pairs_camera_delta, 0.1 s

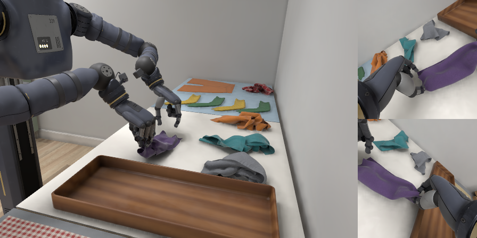R -104 71 767, -1 92 39, 98 9 -19, 0, tips 16 41 123, 16 56 125, 7 45 63, -10 43 56, -22 42 51. L -39 14 948, -7 98 17, -96 -11 25, 29, tips 15 -16 124, 15 -77 125, 7 -43 75, -10 -40 66, -21 -39 59. Base. Camera 401, 4 -94 -34

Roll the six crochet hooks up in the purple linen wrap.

R: position x=+0 y=+0 z=+0 thumb thumb_x=+1 thumb_y=+10 thumb_z=-4 index index_x=+2 index_y=-11 index_z=-4 middle middle_x=+0 middle_y=+0 middle_z=+0 ring ring_x=+0 ring_y=-1 ring_z=+0 little little_x=+1 little_y=-1 little_z=+0 | L: position x=+0 y=+2 z=+0 rotation rx=-0.3 ry=-0.1 rz=+0.1 grip=+7 thumb thumb_x=+0 thumb_y=+5 thumb_z=+0 index index_x=+0 index_y=-5 index_z=+0 middle middle_x=+0 middle_y=+0 middle_z=-1 ring ring_x=+0 ring_y=+0 ring_z=+0 little little_x=+1 little_y=+0 little_z=+0 | base forward=+0 left=+0 turn_left=+0.0
